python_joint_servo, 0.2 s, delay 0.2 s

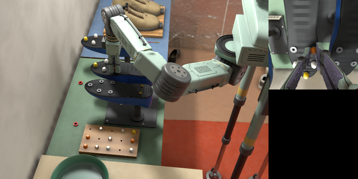R joints -55 111 77 108 -114 -95 -57, 672 -22 956, 1 0 -100, -2 100 0, 14. Torso joints 600. Base. Camera 467 1027 1869, 9 -71 -70, -99 -12 0
arm.servo_j([-0.965, 1.932, 1.345, 1.879, -1.981, -1.660, -0.991])
arm.gripper.move(0.014)
torso.move(0.600)
base.move(0.000, 0.000, 0.000)

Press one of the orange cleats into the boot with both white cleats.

arm.servo_j([-0.962, 1.910, 1.372, 1.891, -1.959, -1.644, -0.994])
arm.gripper.move(0.000)
torso.move(0.599)
